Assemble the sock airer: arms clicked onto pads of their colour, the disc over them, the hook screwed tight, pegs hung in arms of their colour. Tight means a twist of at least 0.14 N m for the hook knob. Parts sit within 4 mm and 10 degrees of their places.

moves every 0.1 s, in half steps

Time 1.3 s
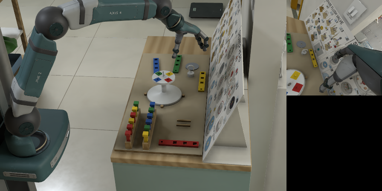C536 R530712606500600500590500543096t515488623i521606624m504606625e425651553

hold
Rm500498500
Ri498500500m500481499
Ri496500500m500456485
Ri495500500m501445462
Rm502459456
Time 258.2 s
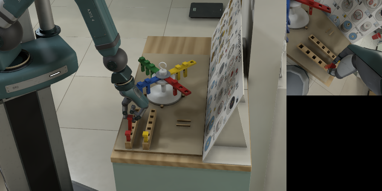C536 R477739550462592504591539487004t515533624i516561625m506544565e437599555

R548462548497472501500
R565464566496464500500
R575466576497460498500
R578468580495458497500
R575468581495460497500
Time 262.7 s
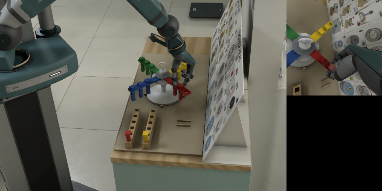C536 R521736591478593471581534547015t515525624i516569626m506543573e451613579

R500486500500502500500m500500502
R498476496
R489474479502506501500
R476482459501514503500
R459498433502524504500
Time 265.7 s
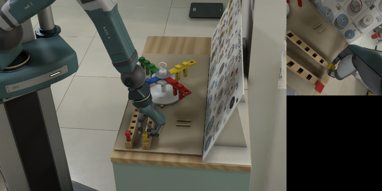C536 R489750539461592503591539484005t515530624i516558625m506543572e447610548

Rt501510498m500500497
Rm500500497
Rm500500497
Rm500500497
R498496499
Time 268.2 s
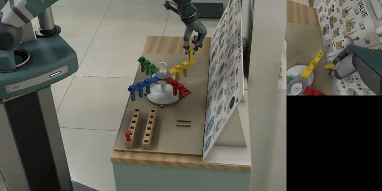C536 R534719620473594478583534545005t515531624i516559625m507545563e451617589

R534510568501490498500
R522514541501494498500
R509510520
hold
R500500500
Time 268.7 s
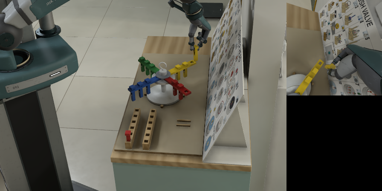C536 R538721628475594477581533548005t515531624i516559625m507545563e454625594

hold
R499500502
R491502511500498500500
R482502522500494500500
R479504527500492500500
R481504524499492502500
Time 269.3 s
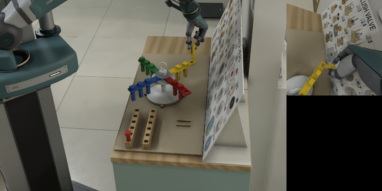C536 R535722632476594476580533551005t515531624i516559625m507545563e453624596

R490508513
R500512504
R503512499
R504510498
R504510498
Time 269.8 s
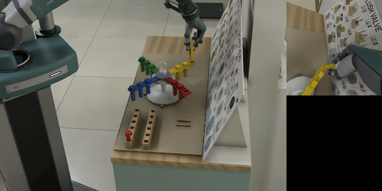C536 R535724633476594475578534552005t515531624i516559625m507545563e454626597

R504510498501502498500
R501512498
R498516499500500500500
R498526499
R501534498
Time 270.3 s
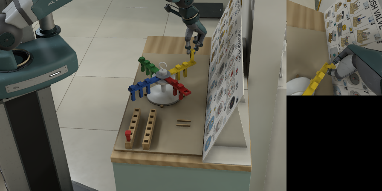C536 R535729633476594476579534552005t516531624i516558625m507545563e455629597

R501536498
R498534499
R498520499
hold
hold
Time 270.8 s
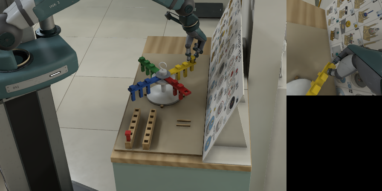C536 R535736633476594476579534552005t516532624i516558625m507545563e456632598

hold
R500500500t500504499i501496499
Rt500501500i500499500
Rt500498500i500502500
Rt500496500i499504500
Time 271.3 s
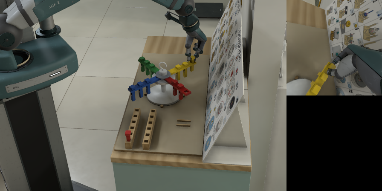C536 R535736633476594476579534552007t515530624i516560625m507545563e456633598

Rt500493500i499508500m500500502
Ri499509500m500497504
Rt500498500i500509500m500499507
Ri500503500m500500504
Ri500499500m500500506
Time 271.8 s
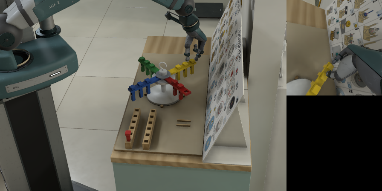C536 R535736633476594476579534552017t515525624i515570625m507543569e456633598

Ri500498500m499500505
R500492500
R500480500
R494470491500502500500m500501501
R484464476
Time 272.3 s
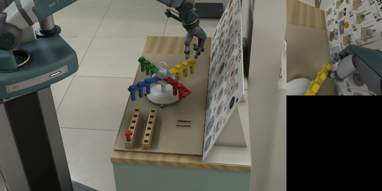C536 R535732632476594476579534551016t515525624i515569625m506543573e455630597

R469468451500506500500
R449478422501512503500m500500501
R436488402501516503500
R430496392501516503500
R427500390500518504500
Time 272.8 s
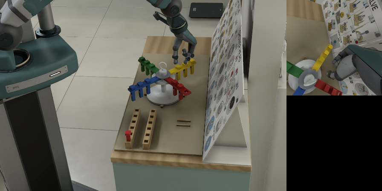C536 R521727612473594479584534543016t515525624i515569625m506543574e448612587

R428500388500520504500
R429500386500522504500
R427500385500524504500
R427500385501524503500
R428500383501526503500
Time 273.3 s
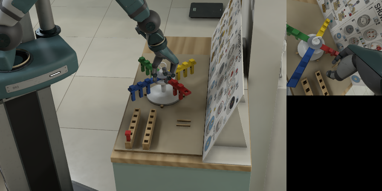C536 R502727583467593486590536525016t515525624i515569625m506543574e439599573

R428500383500528504500
R428500383500530504500
R429500382501532503500
R429504382501536503500
R435522392501534503500
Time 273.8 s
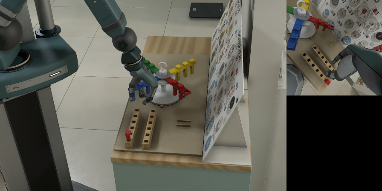C536 R483728554462593497593537498016t515525624i515569625m506543574e430593560

R445548410501526503500
R463570438499518502500
R483584466
R495578485500502500500
R499560495
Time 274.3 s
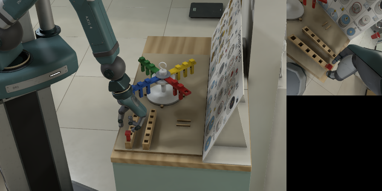C536 R474745541461592502591539485016t515525624i515569625m506543574e440602549

R499536497
hold
hold
hold
hold
Rt500504500i500495500
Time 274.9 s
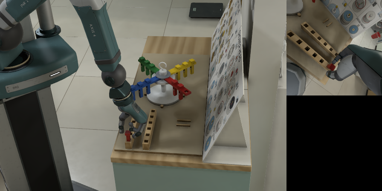C536 R474749541461592502591539485015t515525624i515569625m506543574e443605548

hold
Rt500504500i500495500
Rt499504500i500495500
Ri500495500
Rt500504500i501495500
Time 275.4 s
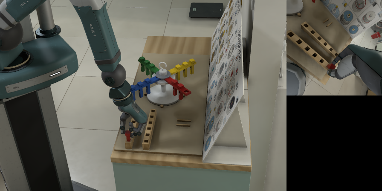C536 R474749541461592502591538485007t515530624i515562626m506543574e443605548

Rt501502499i501497499
Rt501506498i501494498m500500498
Rt501509497i501491496m500500497
Ri501491497m500500497
R500490500t501509497m500500497
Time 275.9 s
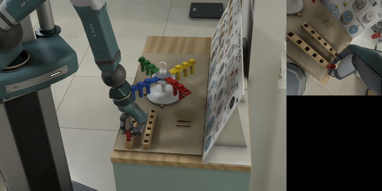C536 R474749541461592502591539485005t515532624i516560625m506544572e443605548

R500468500t501509498m500500497
R500456500m500500497
R502458501m500500497
R516462512500492500500
R537462532497480501500i501491497m500500497
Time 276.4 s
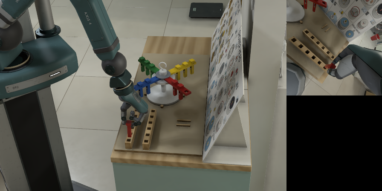C536 R477739543461592500592538488005t515532624i516560625m506544567e436599551

R558462554497470501500
R575464569496462500500m500500497
R584468577497460498500
R586470581497460498500m500501498
R585470580497462498500
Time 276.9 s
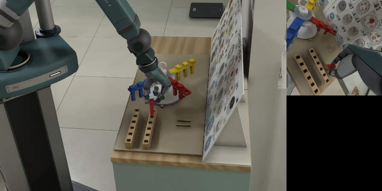C536 R497730560465592483591538519005t515532624i516560625m506545564e438598562

R584470582495464497500
R582470581496466495500
R581472578495468497500
R570476566497474498500
R553482551497480498500
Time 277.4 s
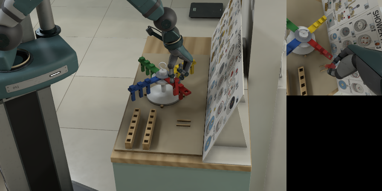C536 R518723578473592471582537543005t515532624i516560625m506545564e444604572

R531488533499488497500
R512494515
hold
hold
R506500509500496500500
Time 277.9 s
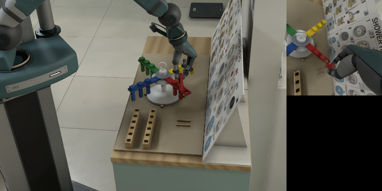C536 R521722581475592470581537546005t515532624i516560625m506545564e445605574

R515502518500494500500
R519502523500494500500
R518504520500494500500
R513508510
R506510501
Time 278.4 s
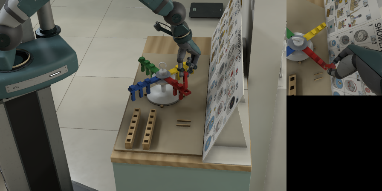C536 R525723586477592468579537549005t515532624i516560625m506545564e448609576

R504512498
R504512498
R505510496500502500500
R503510495
R501512498
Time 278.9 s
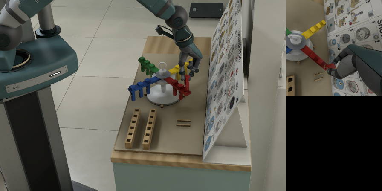C536 R526726585476592468579537548005t515532624i516560625m506545564e450611576

R498516499
R498524499
R499532497
R500534496
R500534496
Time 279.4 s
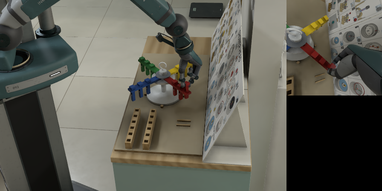C536 R526734584476592468579537548005t515532624i516559625m506545564e452615576

R499520497
hold
R500500500
hold
Rt501507498i501494498m500500499
Rt500502499i500498499m500500499
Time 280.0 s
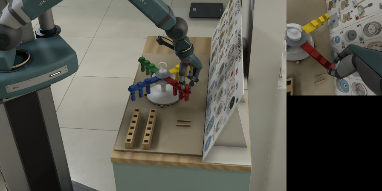C536 R526735584476592468579537548005t516532624i516560625m506545563e453616576

Rt500499500i500501500m500500501
Rt500497500i500503500m500500501
Rt500495500i500505500
Rt500484500i500517500m500501503
Rt500486500i500515500m500499507
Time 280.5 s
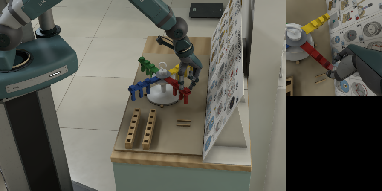C536 R526735584476592468579537548021t515522624i516571625m506545565e453616576

Rt500490500i500510500m500500506
Rm500499505
Rm500499504
hold
Rm500500502
R500498500m500500501
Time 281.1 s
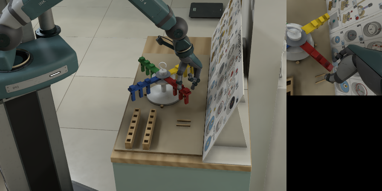C536 R526735584476592468579537548030t515515624i516577625m506543573e453616576

R500486500
R497474501500502500500
R485464505501504503500
R472456511502506504500
R450448524504510505500
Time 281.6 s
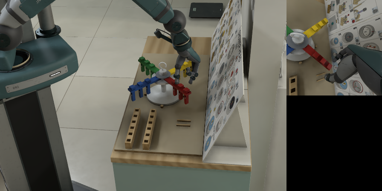C536 R524728585474592470580538546030t515515624i516577625m506543574e450611576

R431444533505516508500
R417442536505518510500
R416444538505518510500
R415444539504518512500
R414446541504516512500
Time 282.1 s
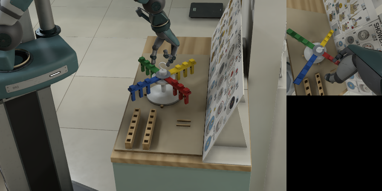C536 R503713595464591479583542536030t515515624i516577625m506543574e434596578

R415446539503516511500
R421450536503514511500
R437460530501510510500
R456472522500508507500
R477486511
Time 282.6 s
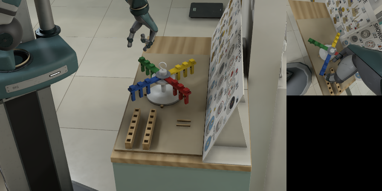C536 R484702603455588485584547528030t515515624i516577625m506543574e419587578

R492494505
hold
hold
hold
hold
